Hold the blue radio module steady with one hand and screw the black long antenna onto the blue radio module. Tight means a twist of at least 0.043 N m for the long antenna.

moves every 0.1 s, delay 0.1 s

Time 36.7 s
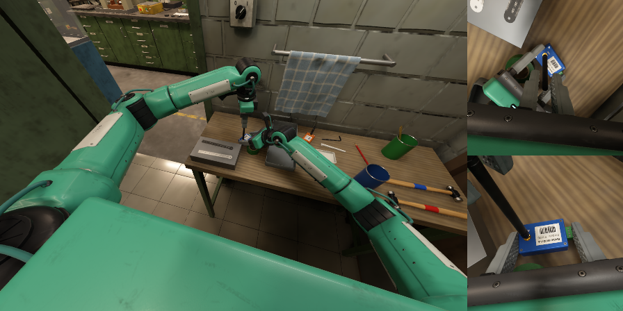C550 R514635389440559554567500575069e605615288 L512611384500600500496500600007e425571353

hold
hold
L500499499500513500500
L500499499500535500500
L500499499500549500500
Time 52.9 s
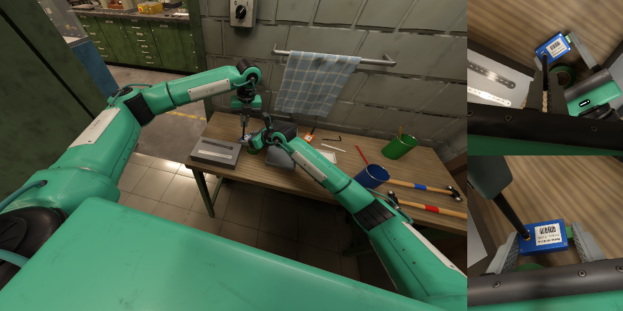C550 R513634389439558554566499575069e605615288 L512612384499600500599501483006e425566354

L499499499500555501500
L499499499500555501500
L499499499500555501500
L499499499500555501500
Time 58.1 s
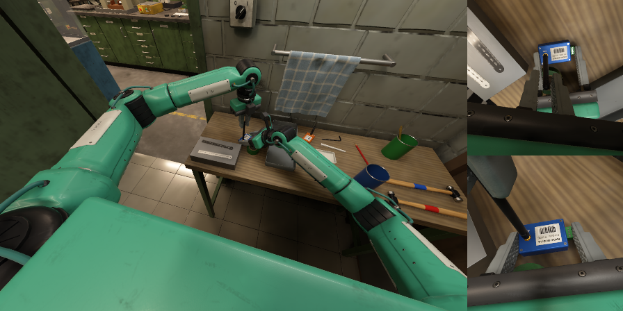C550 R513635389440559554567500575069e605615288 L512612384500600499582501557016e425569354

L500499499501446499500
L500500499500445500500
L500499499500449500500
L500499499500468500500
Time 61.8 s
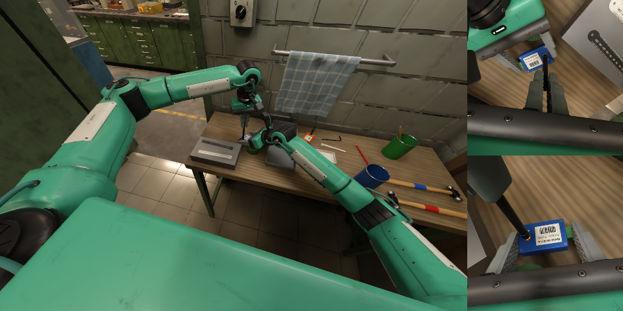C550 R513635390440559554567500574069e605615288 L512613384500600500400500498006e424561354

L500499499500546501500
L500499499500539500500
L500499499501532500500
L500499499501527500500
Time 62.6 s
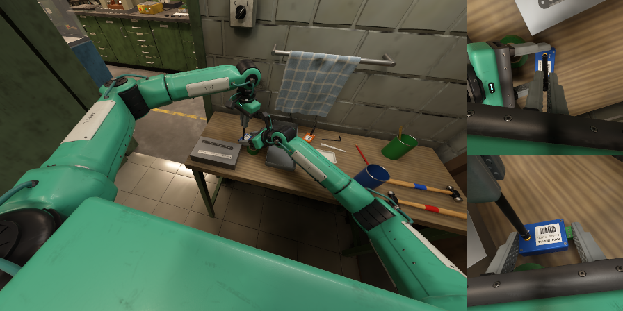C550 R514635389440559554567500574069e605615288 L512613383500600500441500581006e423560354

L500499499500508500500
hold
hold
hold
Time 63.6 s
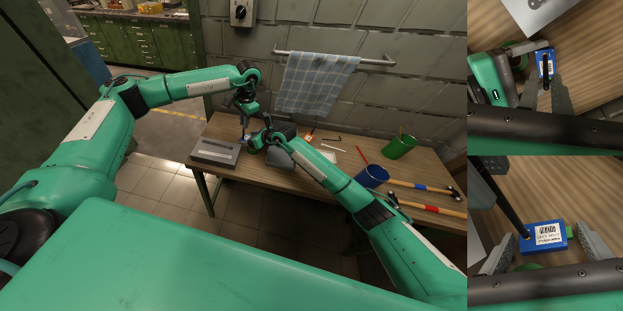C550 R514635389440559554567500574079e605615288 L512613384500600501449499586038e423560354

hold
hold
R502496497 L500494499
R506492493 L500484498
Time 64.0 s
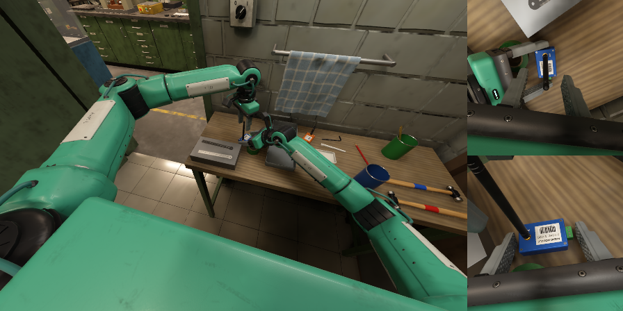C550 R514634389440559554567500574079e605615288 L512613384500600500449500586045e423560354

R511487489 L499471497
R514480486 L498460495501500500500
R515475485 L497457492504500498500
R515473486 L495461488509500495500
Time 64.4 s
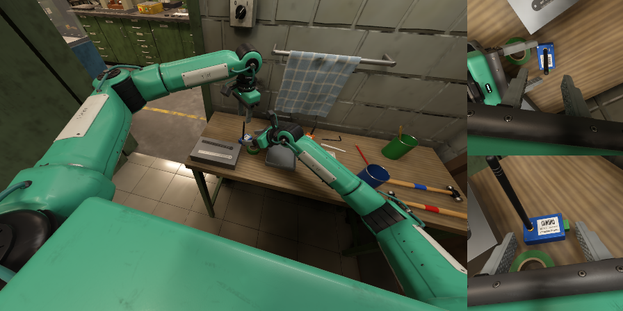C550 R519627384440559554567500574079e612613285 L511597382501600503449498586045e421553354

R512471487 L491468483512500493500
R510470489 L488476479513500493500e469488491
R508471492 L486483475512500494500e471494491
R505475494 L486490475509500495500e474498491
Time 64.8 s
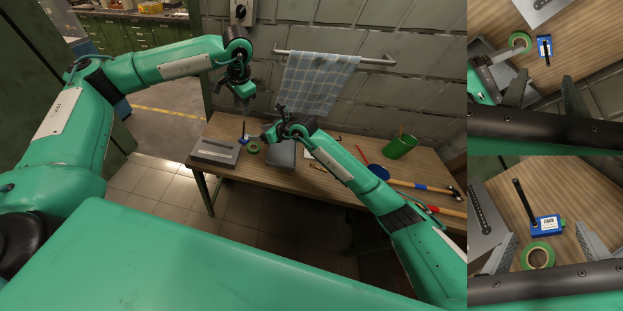C550 R524615380440559554567500574079e617609284 L507586375510597520448488585045e412547352

R504480496 L488495478505500496500e481501493
R503485497 L491498482503500498500e486502495
R502490498 L494499488
L497500494
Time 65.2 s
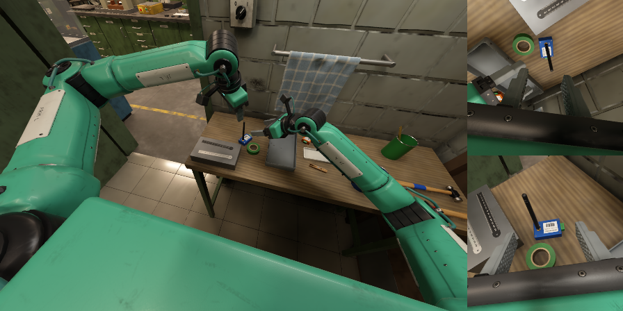C550 R526608379440559554567500574079e620605285 L502585366515595528448484584045e402548348

R500498499
hold
hold
hold
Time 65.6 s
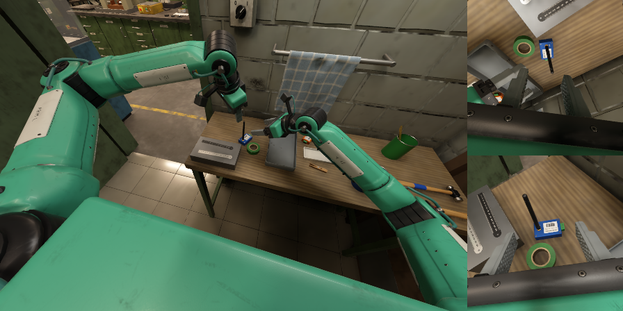C550 R526608379440559554567500574079e620605285 L502585366515595527448484584045e402547348

hold
hold
hold
hold
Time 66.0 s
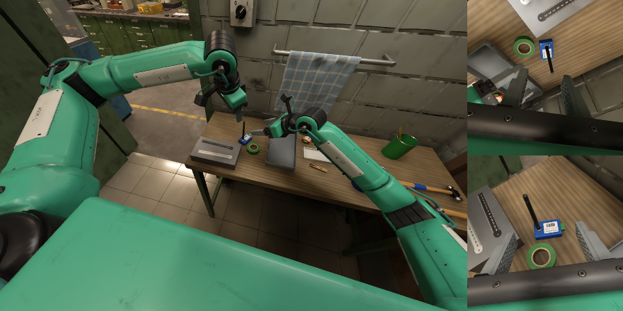C550 R526608379440559554567500574079e620605285 L502585366515595527448484584045e402547348

hold
hold
hold
hold
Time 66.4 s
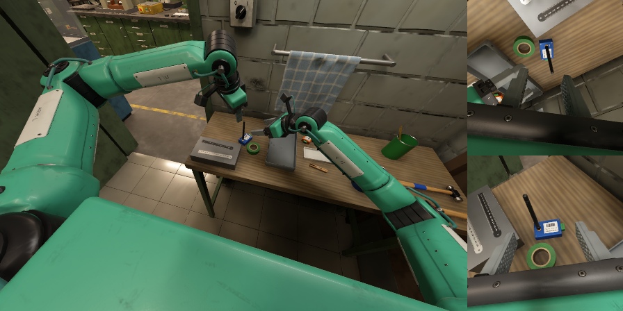C550 R526608379440559554567500574079e620605285 L502585366515595527448484584045e402547348

done
